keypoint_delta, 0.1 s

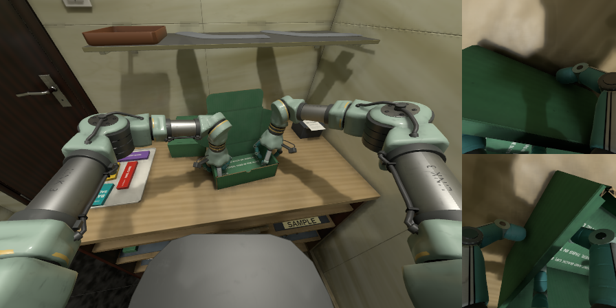R 147 490 485, -15 99 -5, -95 -16 -27, 29, tips 0 -27 133, 17 12 135, -16 12 135. L -58 515 432, -6 100 3, -95 -6 31, 48, tips 0 33 135, 27 -16 132, -28 -16 132. Base. Head 0 43. Camera 518, 0 68 73, 100 0 0

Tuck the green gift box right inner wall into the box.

R508499504474497493507500503t500500500i495494497m506494498 L501519500472495507518502492t500499500i514486508m483497507 B500500500
